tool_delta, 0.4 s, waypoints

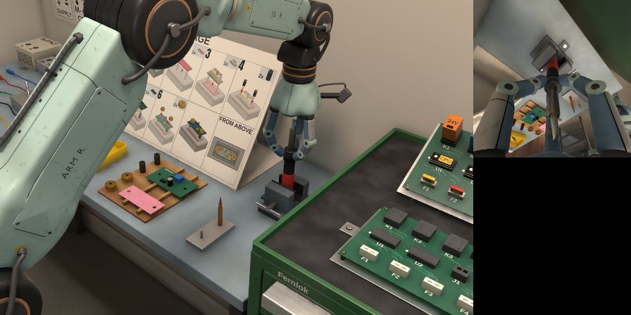R 121 500 823, 0 100 -1, -43 -1 -90, 19, tips 0 -16 146, 16 9 146, -16 9 147. Base. Camera 641, 2 54 84, 100 -3 0

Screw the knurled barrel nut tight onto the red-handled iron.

R501501500500500460512t500493500i506503500m495503500 B500500500
